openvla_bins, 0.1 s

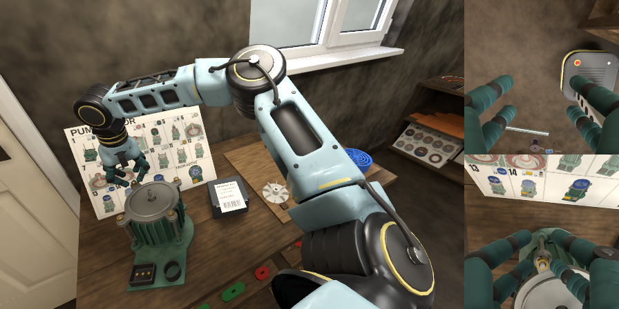R -277 57 553, -9 69 72, 84 -34 43, 18, tips 18 -17 131, 19 17 131, -19 17 131, -19 -17 131. L -451 402 23, 0 79 61, 65 -47 60, 56, tips 19 36 131, 19 -36 131, -19 -37 131, -19 36 131. Base. Head -49 37. Camera 574, 0 -79 -61

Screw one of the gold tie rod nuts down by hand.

127 130 126 127 93 100 41 128 128 128 128 128 128 128 128 128 128 128 128 128 128 128 128 128 128 128 128 128 128 128 128 128 128 128 128 128 128 128 128 128 128 128 128
